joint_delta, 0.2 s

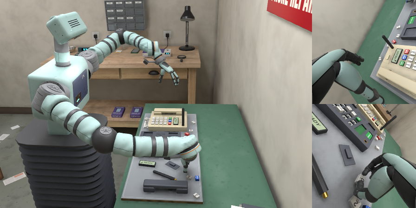R joints 67 47 -59 51 140 -85 -56, 588 -241 31, 0 0 -100, 6 100 0, 8, tips 14 24 91, 15 52 92, 5 37 56. L joints 93 89 -81 118 101 -58 46, 492 253 216, 0 0 -100, -91 42 0, 81, tips 13 10 103, 18 -89 104, 3 -90 105. Torso joints 259. Base. Camera 578 -1141 756, -10 90 -43, 99 10 -3

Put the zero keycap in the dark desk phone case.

R501499500498501499500492t500506497i501493497m500500498 B500500500
